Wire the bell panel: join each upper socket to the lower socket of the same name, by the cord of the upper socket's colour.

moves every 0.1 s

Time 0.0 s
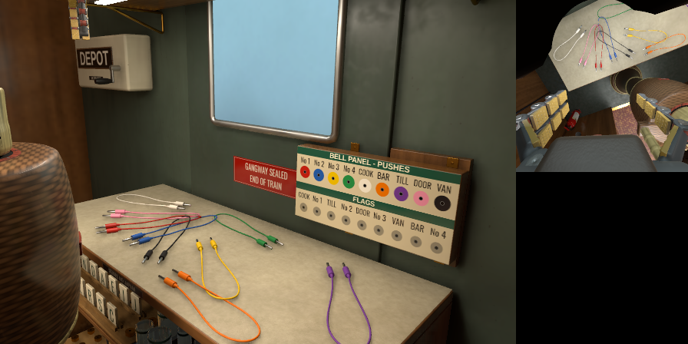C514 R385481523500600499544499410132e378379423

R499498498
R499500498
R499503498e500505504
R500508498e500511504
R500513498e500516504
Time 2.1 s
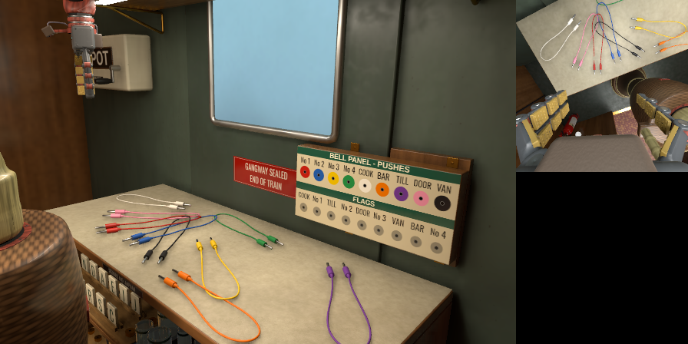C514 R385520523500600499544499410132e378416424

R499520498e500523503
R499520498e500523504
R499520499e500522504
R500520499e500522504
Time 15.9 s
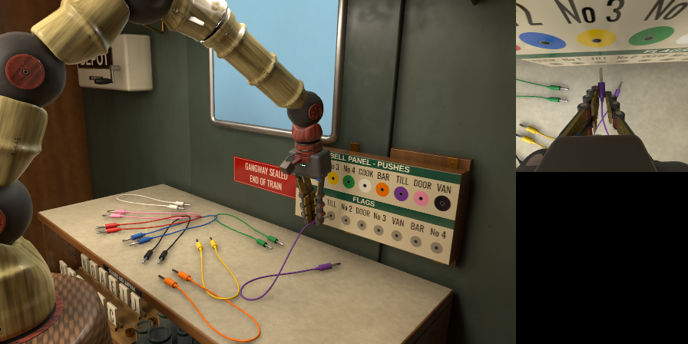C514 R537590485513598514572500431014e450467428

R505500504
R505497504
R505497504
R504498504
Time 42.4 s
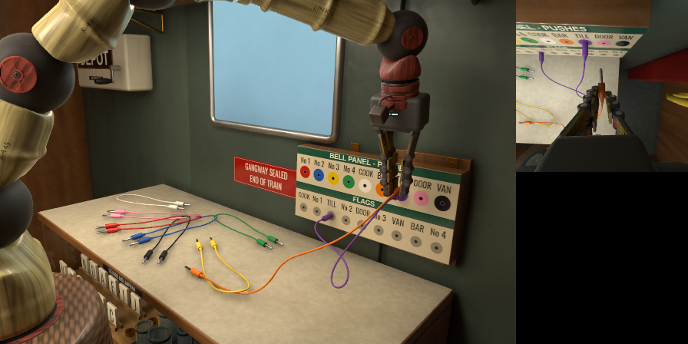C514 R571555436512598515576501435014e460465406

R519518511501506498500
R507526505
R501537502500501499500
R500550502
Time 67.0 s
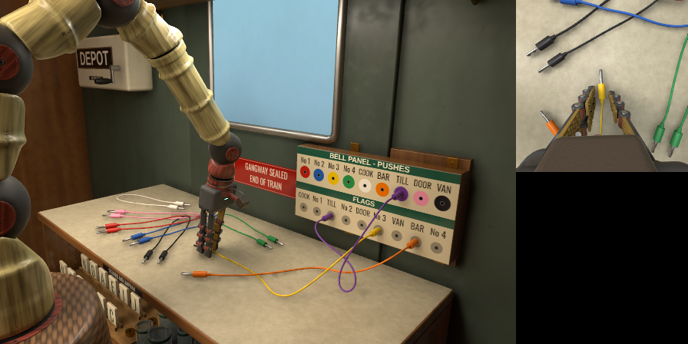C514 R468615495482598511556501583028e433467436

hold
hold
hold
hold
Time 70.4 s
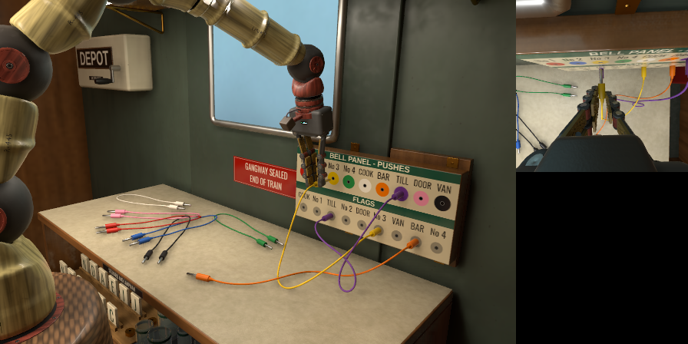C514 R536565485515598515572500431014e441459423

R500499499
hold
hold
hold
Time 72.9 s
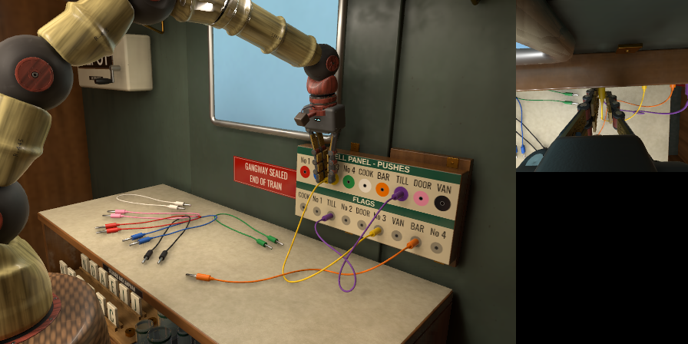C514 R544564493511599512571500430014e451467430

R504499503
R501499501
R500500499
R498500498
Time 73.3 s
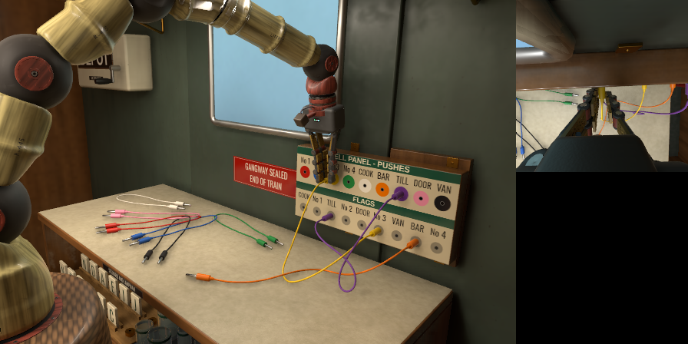C514 R544565493512598513571500430014e450466430

hold
hold
R499499498501500499514
hold
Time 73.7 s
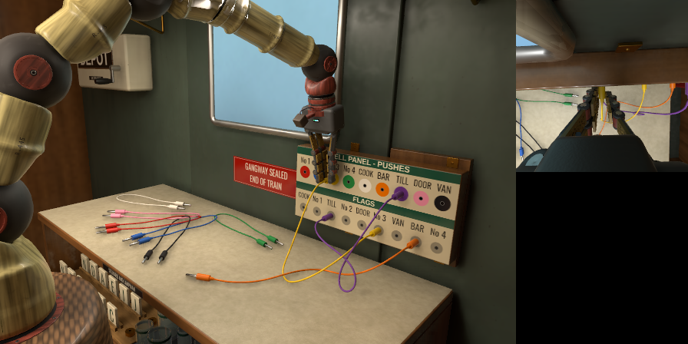C514 R544565493513598514571500430014e449465429

hold
hold
R499499498500500500500
hold
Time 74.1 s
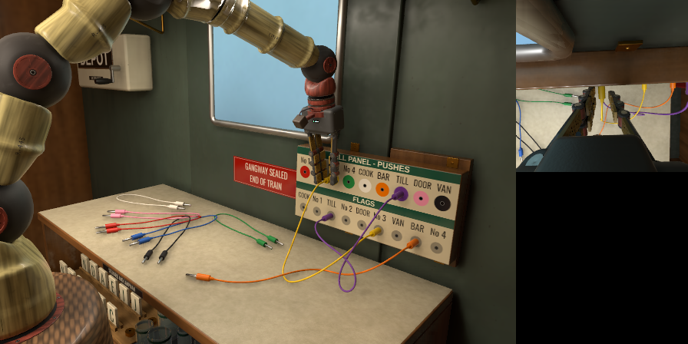C514 R544565492513598514571500430028e449465429

R498497498
R497492497
R495487495
R491481491
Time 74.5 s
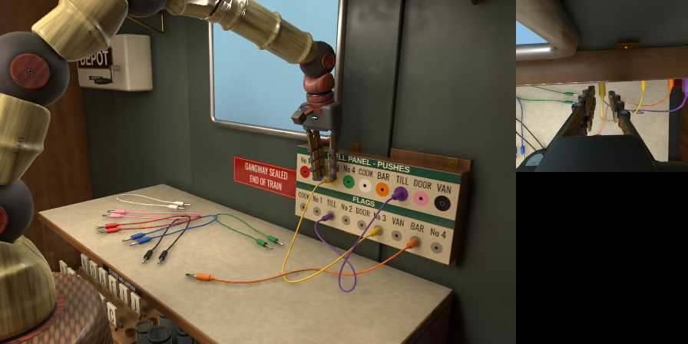C514 R543562492514598514571500430028e448463428

R486480488501499500500
R477481488501492500500
R467484490500485500500
R458490494500476500500
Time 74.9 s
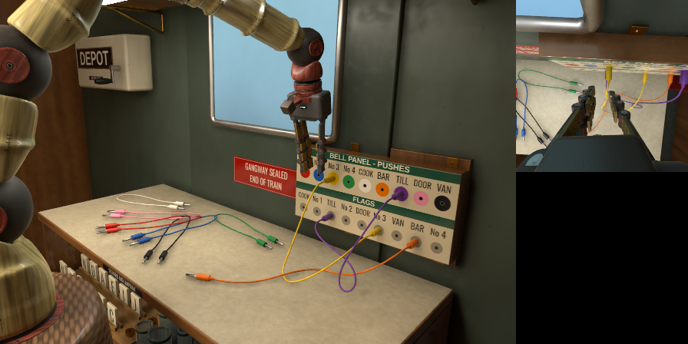C514 R532555488512598516580500440028e440458422

R454495499500471500500
R454501502500468500500
R455505505500467500500
R456507506500467501500
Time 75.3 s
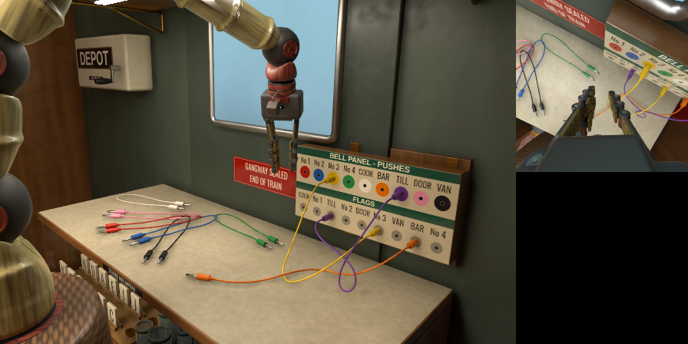C514 R514556489505598520598499481028e430453418

R456508507500467501500
R456508507500467501500
R456509507500467500500
R457510508500467500500
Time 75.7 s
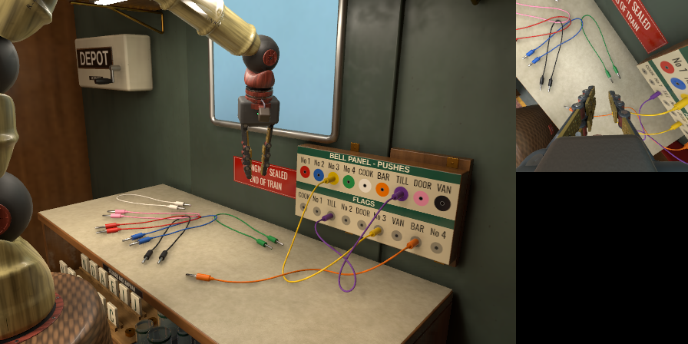C514 R497561492495598520597500526028e425452417

R458512509500467501500
R458512509500467501500
R458512509500468501500
R458512509500468500500
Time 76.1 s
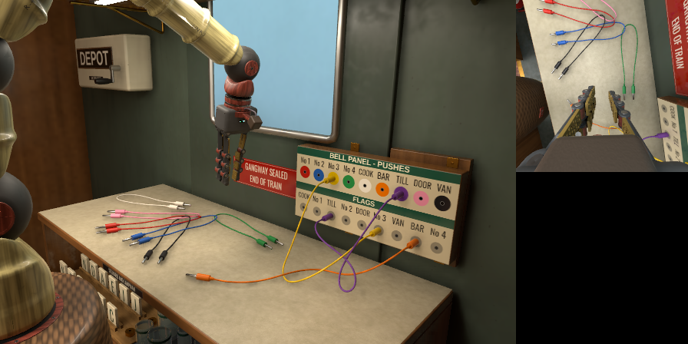C514 R480566496486598515575500566028e421452419

R457513509500467500500
R458514510501467500500
R458514510501468501500
R458515509500468501500
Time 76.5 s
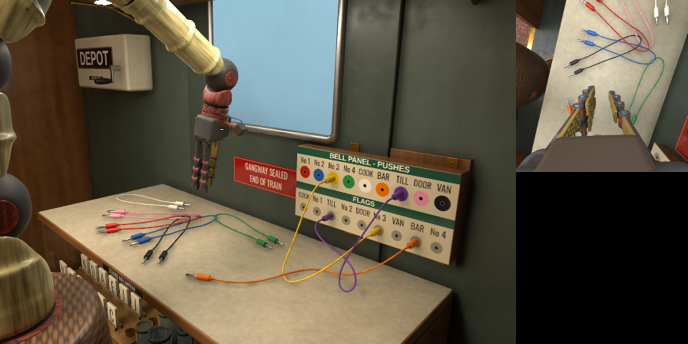C514 R463572501481598508539500592028e418453423

R458515509500467501500
R458517510500467500500
R457517510500468500500
R457519510500468500500
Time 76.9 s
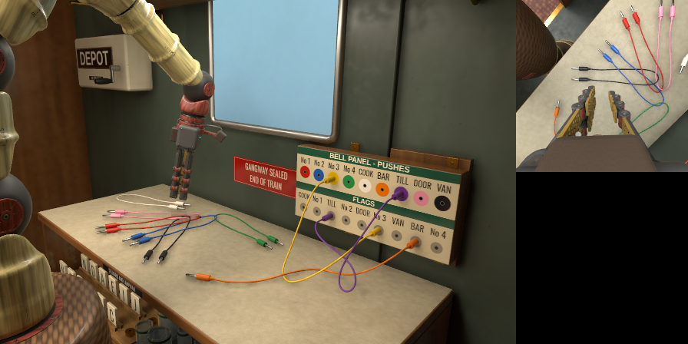C514 R446580505480598498494501600028e416455429

R458519510501468501500
R459521510501469501500
R460523510501470501500
R464525508500473500500
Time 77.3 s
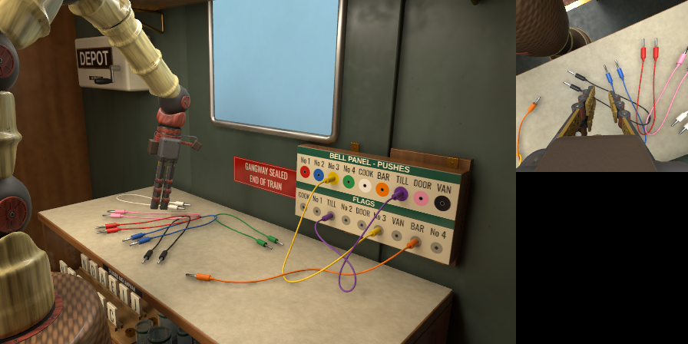C514 R430589510482598489452501588028e412458437

R470525507500477500500
R479521504501485500500
R488517501501491501500
R495510499
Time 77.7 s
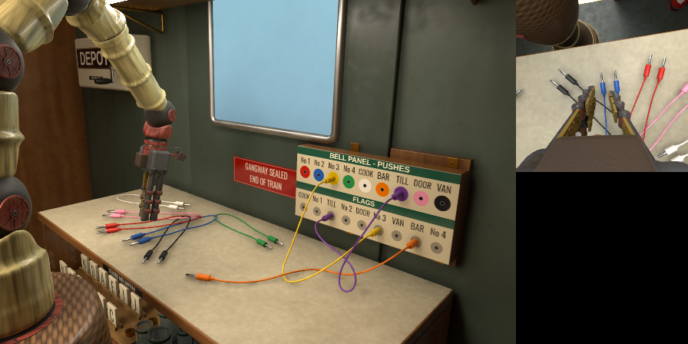C514 R422598511484598486436501576028e409462443

R498506499
hold
hold
hold
hold
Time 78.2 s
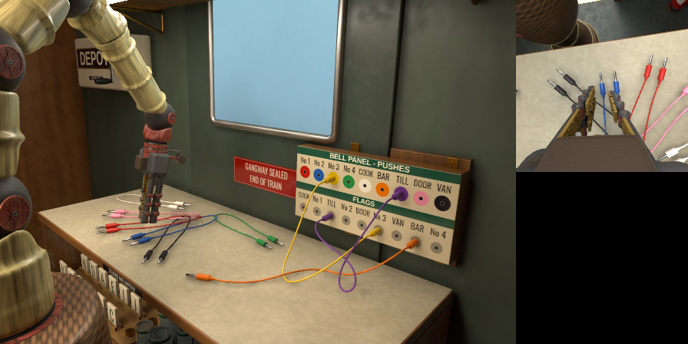C514 R422599512484598486436500577028e410462444

R499502498500496500500
R497506497500494500500
R497515496500493500500
R497521496501495500500
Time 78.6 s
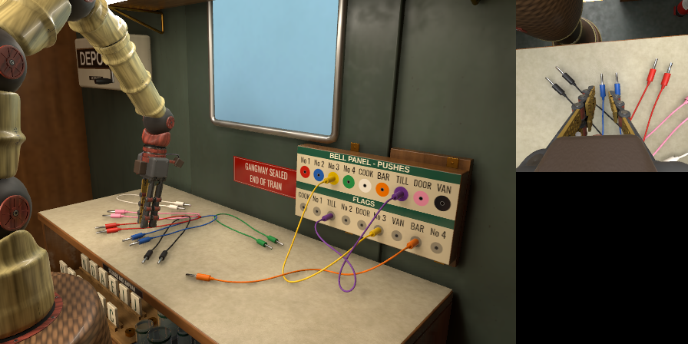C514 R421604511485598485430500571028e409464446

R498526497501497500500
R499525498500498499500
R500521499500499499500
R500515499
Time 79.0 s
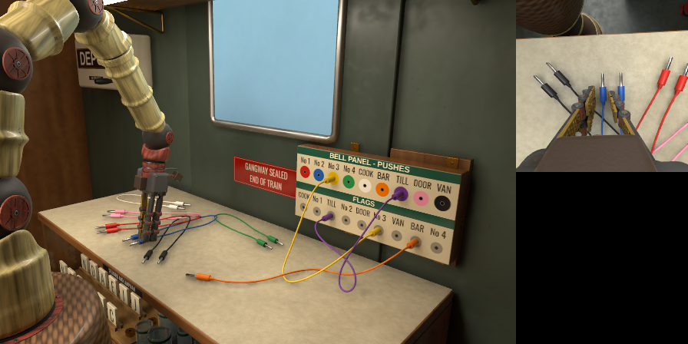C514 R421614511486598484428501570028e410468451

R499508499
R500503499
R500503499501500500472
hold
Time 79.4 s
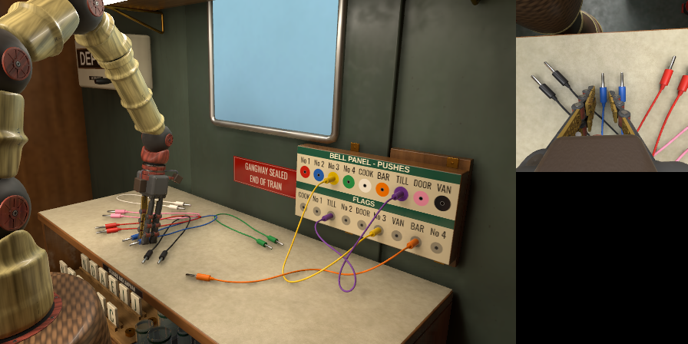C514 R421615510487598485428501570028e411469452

hold
R499502499500500501500
hold
hold
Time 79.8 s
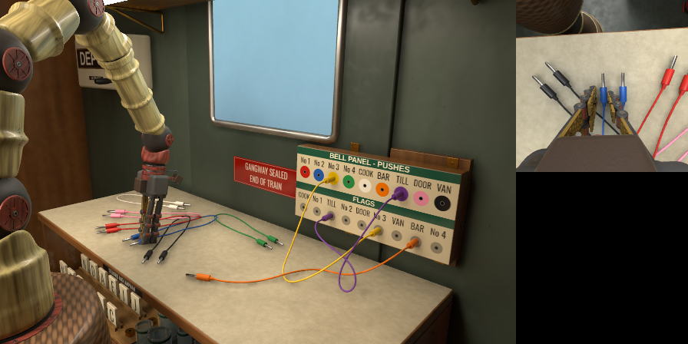C514 R422615510487598484429501570019e411469452

hold
Re504500509
R498502500
hold
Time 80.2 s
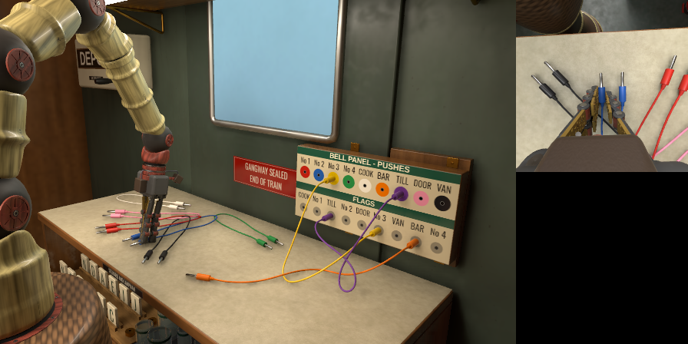C514 R421615510486598485428501570014e411469453

hold
hold
R499493499
R501483498500501500500
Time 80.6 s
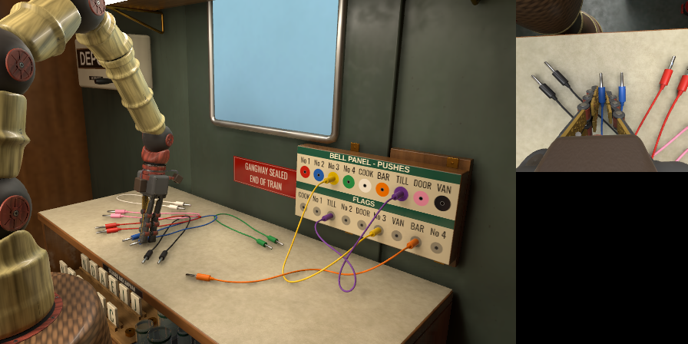C514 R421614511486598485428500570014e411469453

R506466497500504500500
R511454494500508500500
R519446491500515500500
R527446489499522500500
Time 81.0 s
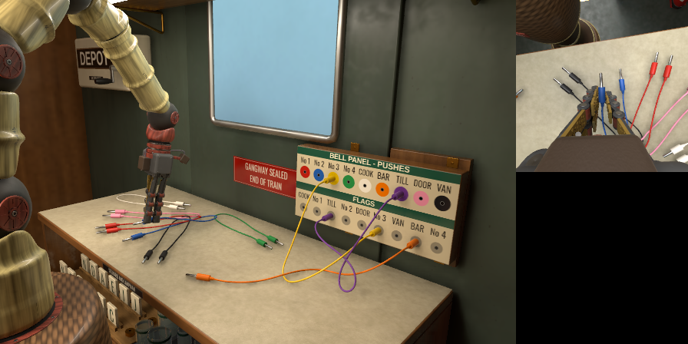C514 R427596508484598488440500580014e410461443

R534451488499527500500
R538457487499528500500
R539464486500530500500
R540468485500531500500
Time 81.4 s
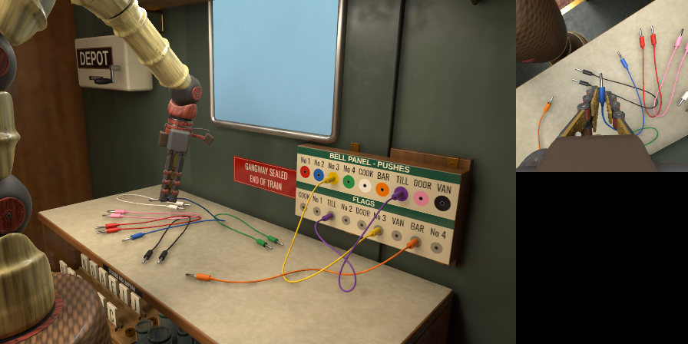C514 R442580504480598495476500597014e413455431

R540472484499531500500
R541474485499531500500
R541477486500531500500
R541479485500531499500
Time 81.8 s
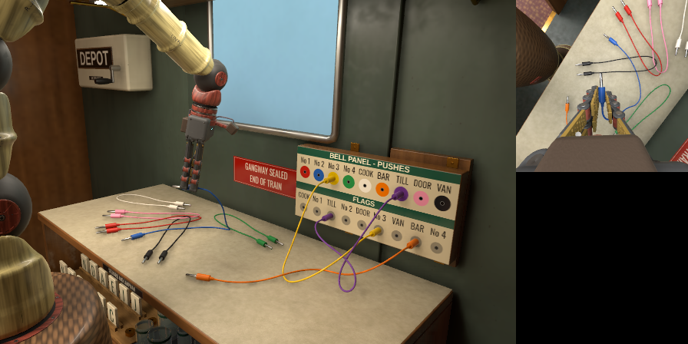C514 R459571498479598504519500598014e416452424

R541480484500531499500
R541481484500531499500
R542483484500531500500
R542484485499531500500
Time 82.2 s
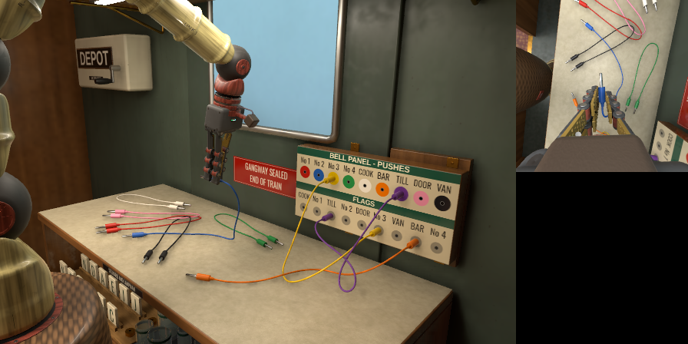C514 R476564493482598512559501581014e419451418

R542485485499531500500
R542486485500531499500
R542487484500532499500
R542487484500532499500
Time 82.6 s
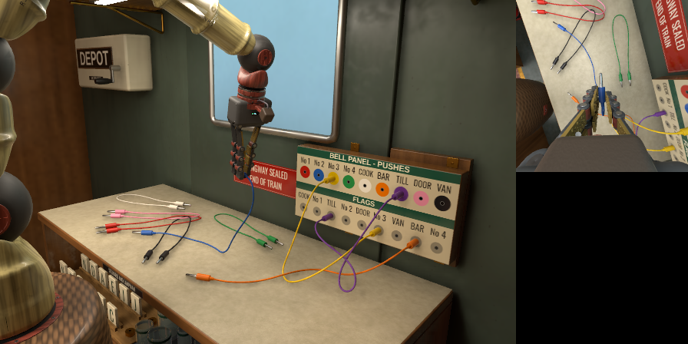C514 R493559487489598518588501548014e422450416

R542488485500531499500
R542489485500531499500
R543490486500531499500
R543490485500532500500
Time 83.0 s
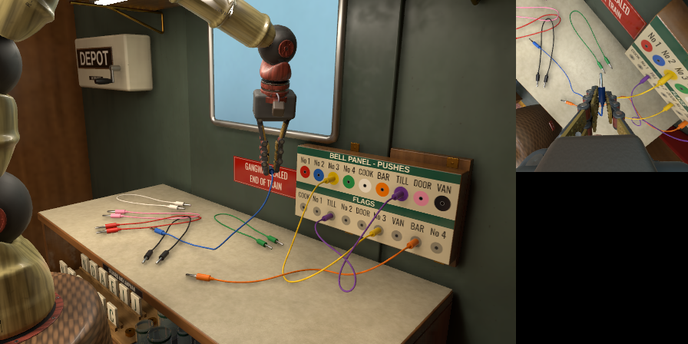C514 R510555482498598521600501506014e427451414

R543492485500532500500
R543492485500532499500
R543494486500531499500
R543496487500531499500
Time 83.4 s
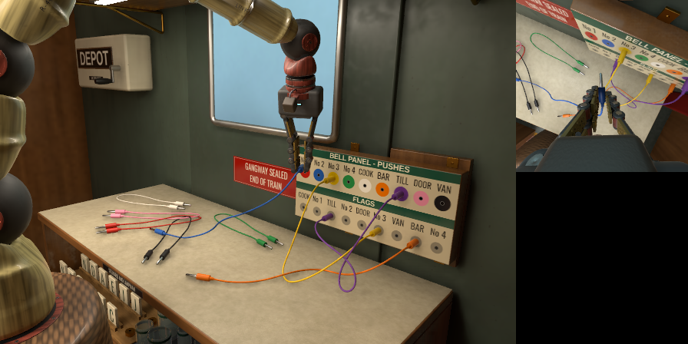C514 R528553477507598519593501463014e433453415

R543501487500530500500
R541505488500529499500
R532511491500522499500
R520517495500514499500
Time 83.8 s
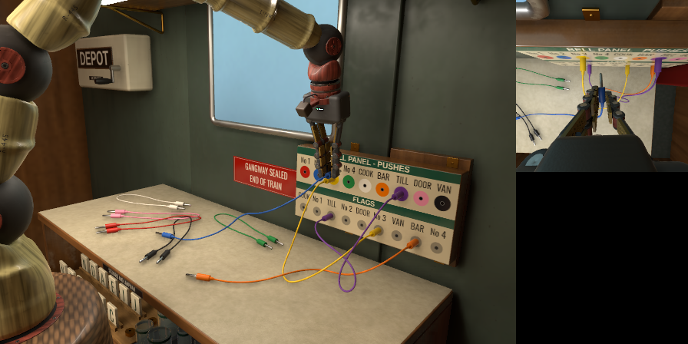C514 R543557473513598515574501433014e442457417

R508527498500506499500
R502537500
R500549501
R501554502
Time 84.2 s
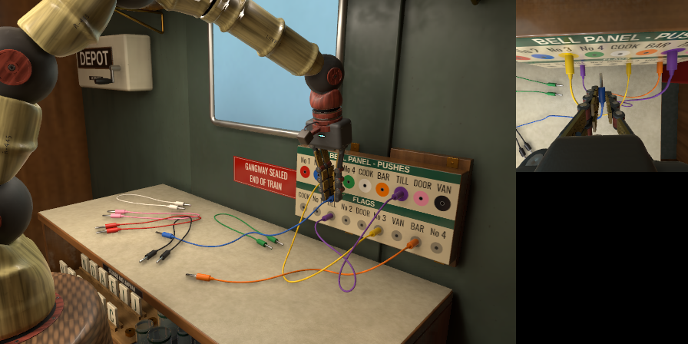C514 R545573473514598515572500431014e447461420

R501551503
R501541505
R501526507
R501515508
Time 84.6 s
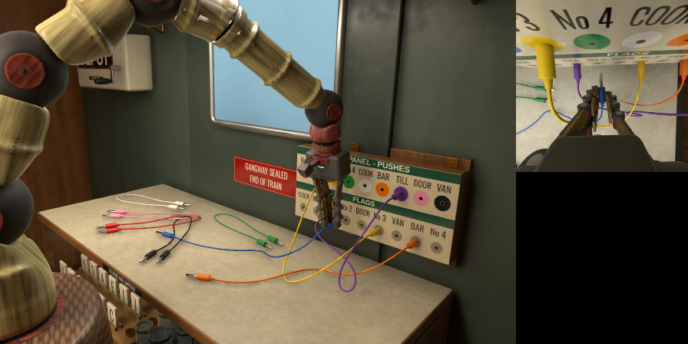C514 R546589476514598515572500431014e453468424

R502506507
R501503505
R501500503
hold
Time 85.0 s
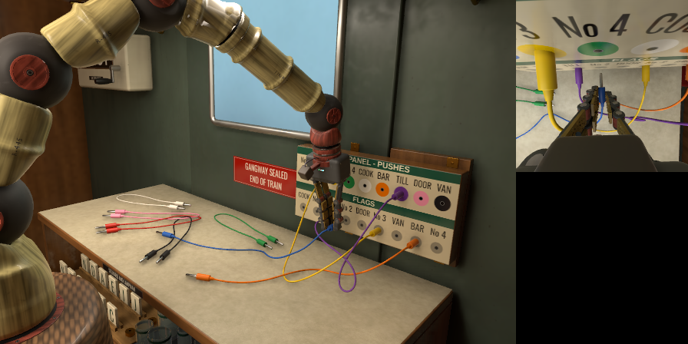C514 R546591479514598515572500431014e455469426

hold
hold
R503498502499501501500
R506498505
R507498507499501501500
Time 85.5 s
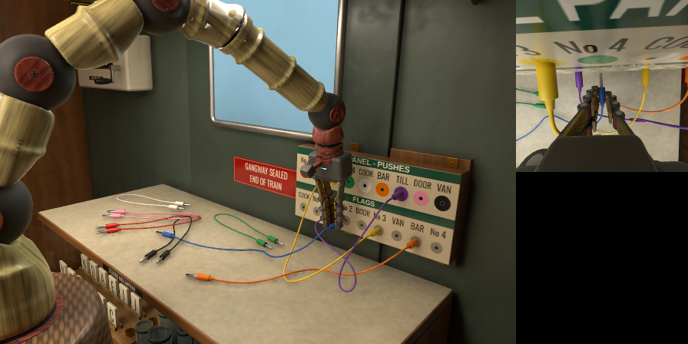C514 R548590480513598514572500430014e456471427

R506499506
R504498504
R505498505
hold
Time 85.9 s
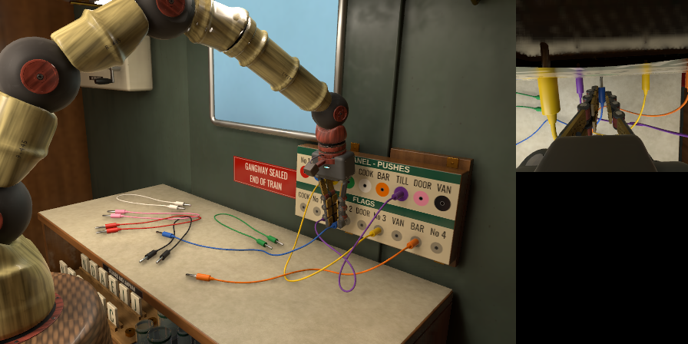C514 R550590482513598513571500430014e458473428

R501499500
hold
hold
R501499500
R502499502
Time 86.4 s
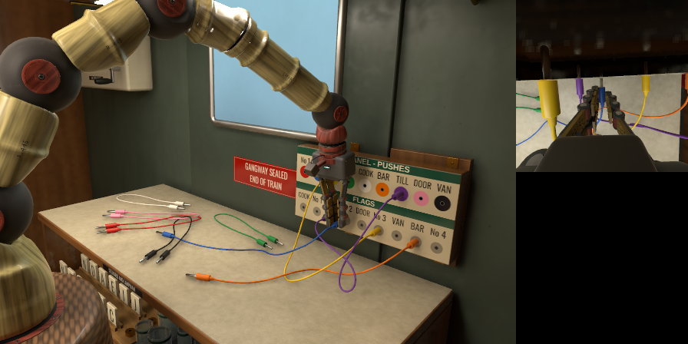C514 R550590483513598514571500430014e458473429

R504499504
R506499506
R506499506
R504499504500500500510
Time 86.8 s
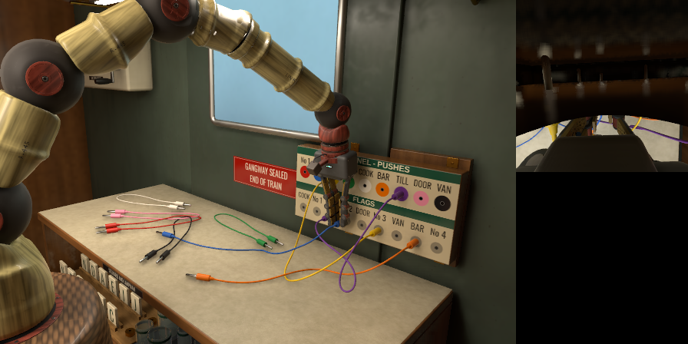C514 R551590484513598513571500430014e460474430

R503499503501500499508
hold
hold
hold
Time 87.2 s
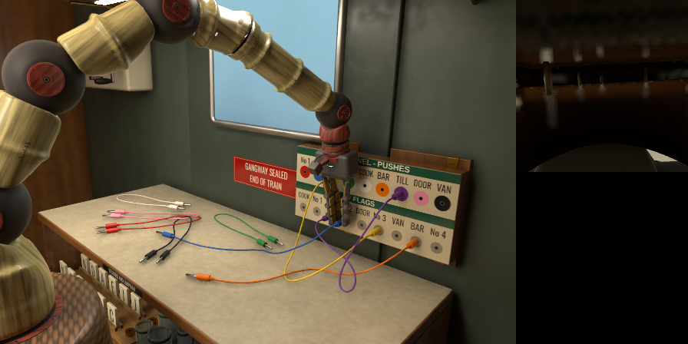C514 R552590485513598514571500430021e460475430

hold
R497497496
R489498488501499499500
R481499479
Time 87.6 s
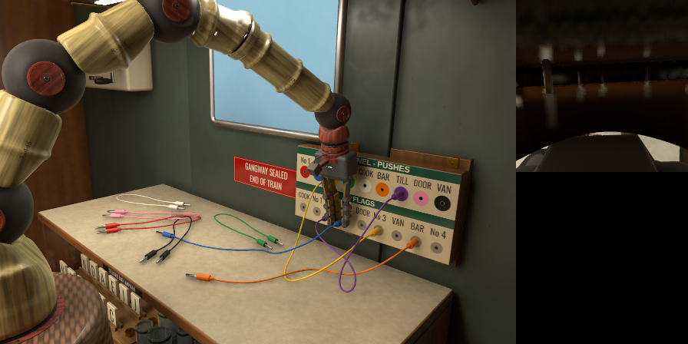C514 R551591484514598514572500430022e459473429

R479498476
R483498481501500500500
R490500490
R497499496500500500500
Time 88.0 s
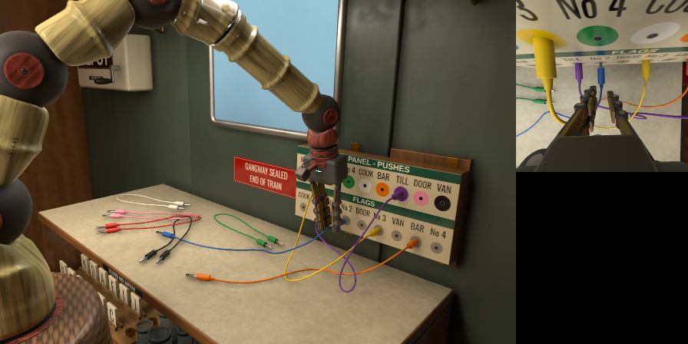C514 R544591477514598515572500431022e454468424

hold
R500498499500500500478
hold
hold
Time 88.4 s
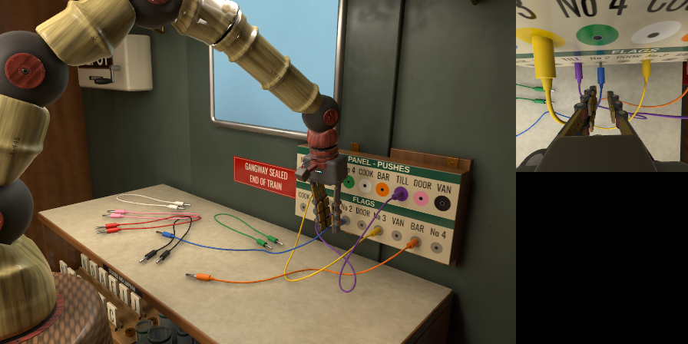C514 R544591477514598515572500431022e453468424

hold
hold
hold
hold
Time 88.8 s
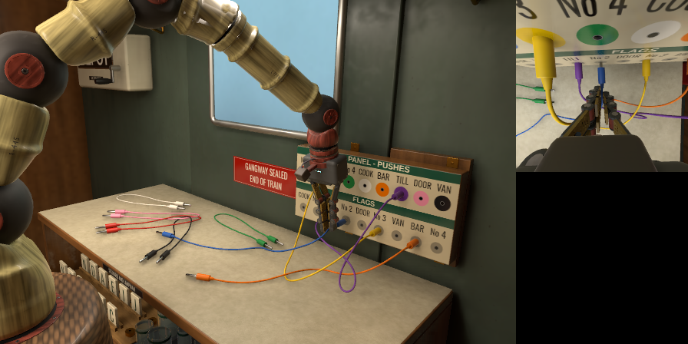C514 R544591477514598515572500431004e453468424

hold
R500498499
R503498502
R506498506
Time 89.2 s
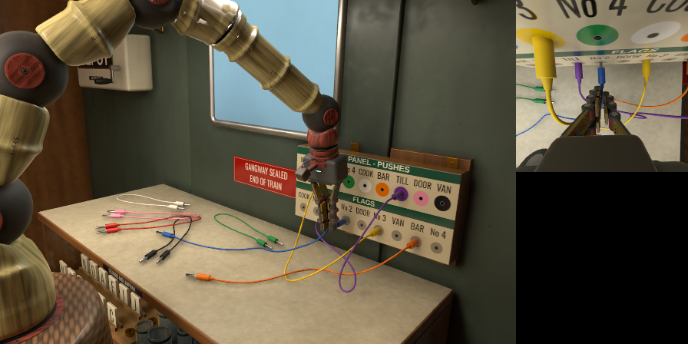C514 R544591477514598515572500431003e454469425

R509498509
R512497511
R515497513
R517497514
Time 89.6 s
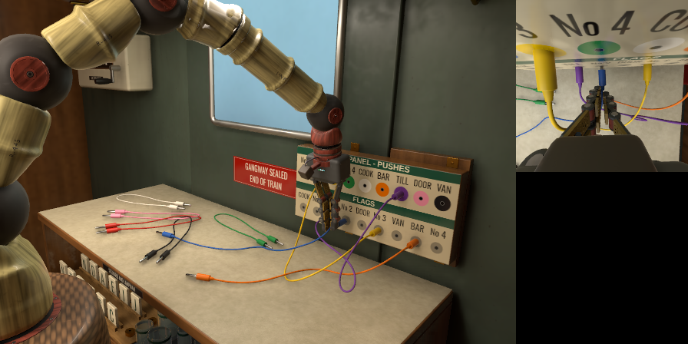C514 R546591479512598514572501431003e457471427

R513498511
R510497507
R507497504
R504496501
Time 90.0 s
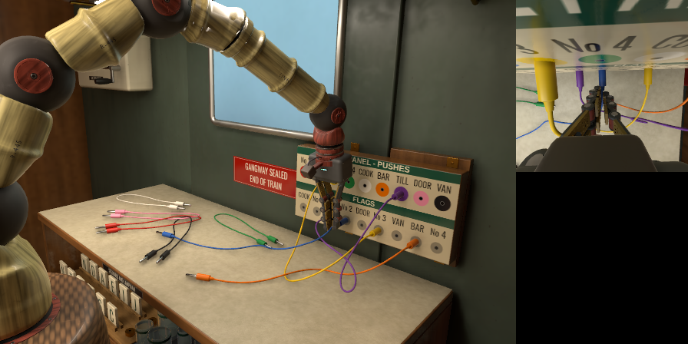C514 R547591480512598514572501431003e458473428

R501496499
R500496497501501498525
hold
hold
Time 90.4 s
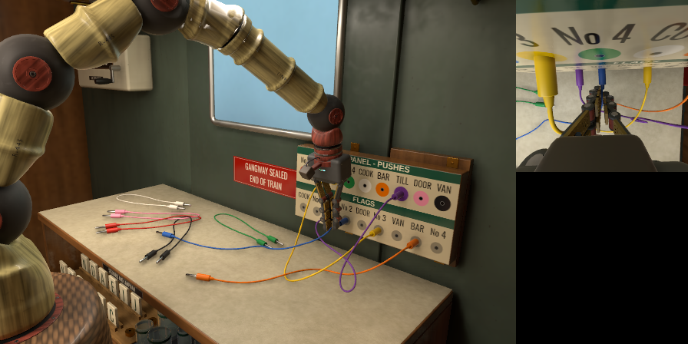C514 R546591479513598514572501431004e456471427

hold
R499497499501500499500
hold
hold
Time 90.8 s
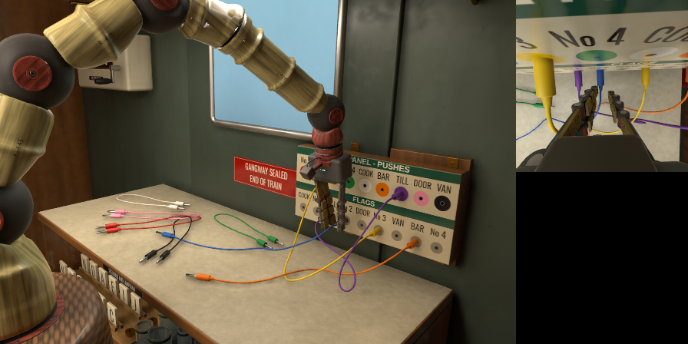C514 R547591479514598515572500431028e456470426

hold
hold
hold
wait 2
R498496497
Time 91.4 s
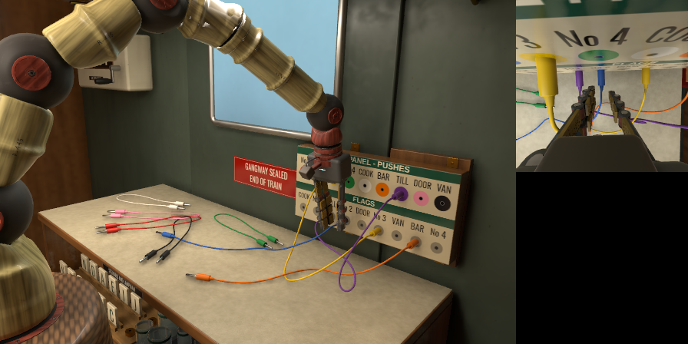C514 R547591480514598515572500431028e455470426

R496493495
R490489489
R484485483
R478479476
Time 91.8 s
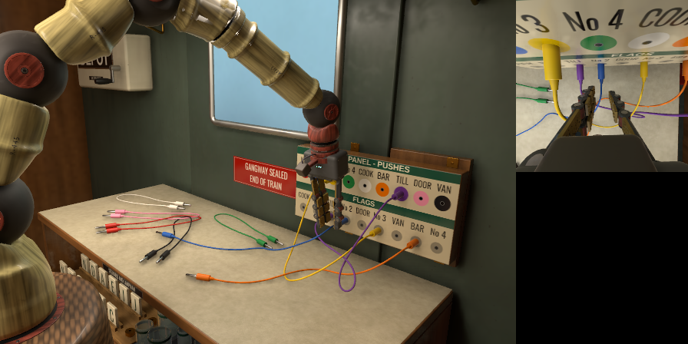C514 R544587476514598515572500431028e452466423

R475473473
R479464477
R486456485
R493453493
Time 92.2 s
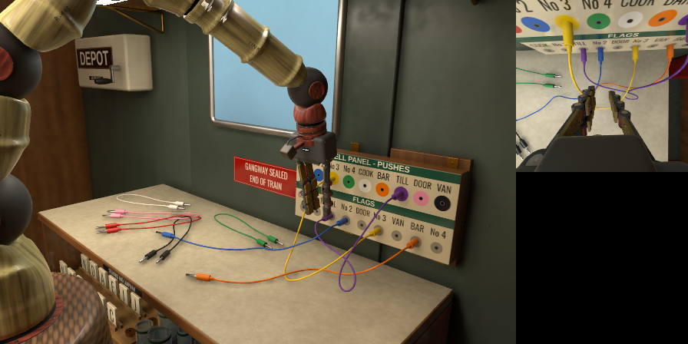C514 R535574468515598516572500431028e441458416

R496456496
R496463499499502501500
R491470501500505501500
R481477508500514500500
